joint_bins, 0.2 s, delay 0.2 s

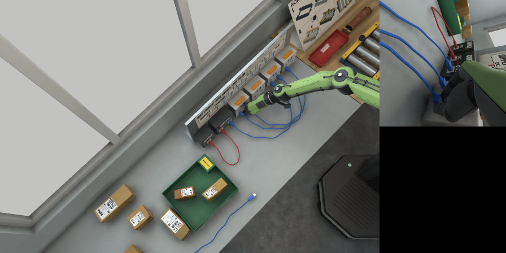R joints -25 59 47 6 31, 250 -749 44, 0 -60 -80, 100 -4 3, 0, tips 18 38 124, 16 60 126, 6 45 63, -10 43 55. Torso joints 815. Base. Camera 745 -315 1621, -13 -34 -93, -72 68 -15

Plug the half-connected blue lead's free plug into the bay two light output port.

124 130 134 124 130 0 128 128 128 128 128 128 128 128 128 128 128 128 128 128 128 128
